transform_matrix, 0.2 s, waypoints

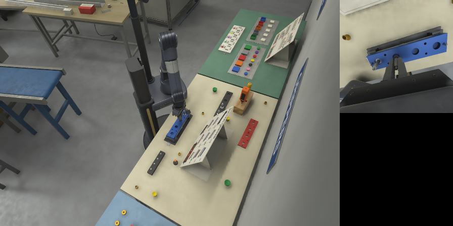R 10 -277 98, 0 0 -100, -79 -61 0, 11. Base. Camera -300 -1101 1356, 17 57 -81, 92 -39 -9
matrix: 0.608 -0.794 0.004 0.010 -0.794 -0.608 0.002 -0.277 0.001 -0.004 -1.000 0.098; gripper: 0.011
base: 0.000 0.000 0.000

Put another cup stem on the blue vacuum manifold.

matrix: 0.607 -0.794 0.001 0.010 -0.794 -0.607 0.002 -0.277 -0.001 -0.002 -1.000 0.095; gripper: 0.000
base: 0.001 0.000 0.001
